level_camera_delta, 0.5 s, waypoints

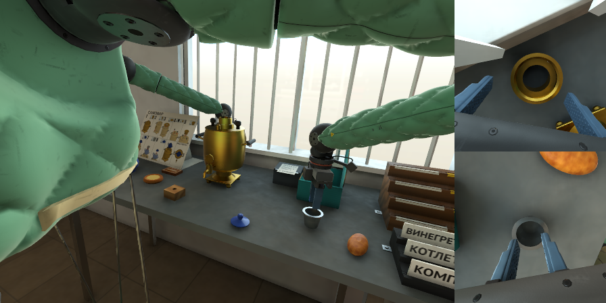R 289 351 650, -1 100 0, -11 0 -99, 34. L 15 346 1193, 15 99 6, 46 -2 -89, 110. Base. Camera 437, 1 28 96, 100 -3 0

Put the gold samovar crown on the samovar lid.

R501500500 L515526495502505500500
